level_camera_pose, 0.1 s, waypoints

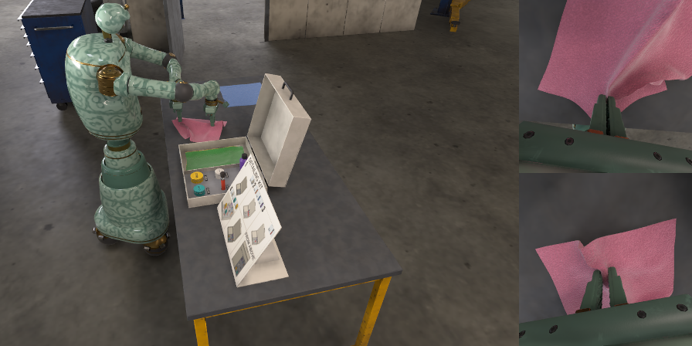R -243 1108 1872, -1 100 0, -12 0 -99, 11. L -428 1100 1898, 1 100 0, 11 0 -99, 2. Base. Camera 1160, 1 61 79, 100 -1 0
R439777718499600500488500401011 L393775724501600500511500401002 B500500500

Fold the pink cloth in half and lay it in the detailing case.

R440775718498600500488499401007 L393772724500600500513500401000
